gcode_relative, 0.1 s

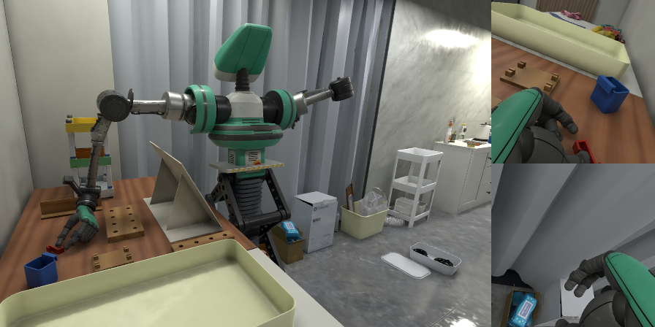R 303 -524 296, 1 0 -100, 91 -41 1, 36, tips 15 21 124, 24 73 126, 6 73 126, -10 40 66, -21 39 60. L -126 689 23, -50 66 -56, 83 56 -8, 13, tips 15 -27 124, 15 -67 126, 6 -43 74, -10 -40 66, -21 -39 61. Base. Camera -1011 601 479, 83 -50 -25, -51 -86 4

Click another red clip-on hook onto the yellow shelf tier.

T1 G91 G1 X0.0 Y0.0 Z0.0 A0.0 B0.0 C0.0 S35.9
T2 G91 G1 X0.1 Y0.0 Z2.2 A-0.3 B-0.2 C-0.2 S13.3
